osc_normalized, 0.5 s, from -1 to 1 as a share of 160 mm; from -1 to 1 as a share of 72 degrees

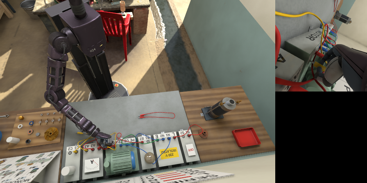R 584 -314 85, 86 -39 -33, 41 91 -1, 1, tips 15 27 91, 15 45 93, 5 38 52, -9 36 47, -18 35 42. Base. Camera 738 -250 1026, -32 33 -89, 67 74 3

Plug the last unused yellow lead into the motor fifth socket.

[0.004, -0.002, 0.109, 0.000, 0.000, 0.000, 1.00, 0.000, 0.000, 0.000, 0.000, 0.000, 0.000, 0.000, 0.000, 0.000, 0.000, 0.000, 0.000, 0.000, 0.000, 0.000, 0.000, 0.000, 0.000]
